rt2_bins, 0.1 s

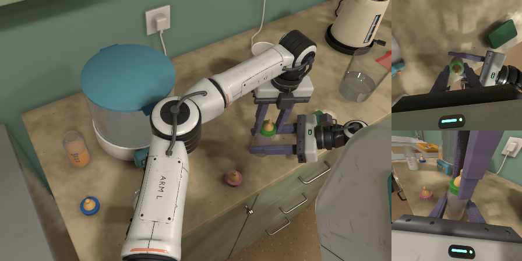R 587 112 45, -2 91 -41, 100 2 0, 52. L 588 90 116, 0 0 -100, 31 -95 0, 45. Camera 15 193 809, 59 9 -80, 23 -97 6

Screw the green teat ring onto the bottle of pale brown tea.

0 128 128 128 128 128 128 170 128 128 128 129 128 122 185
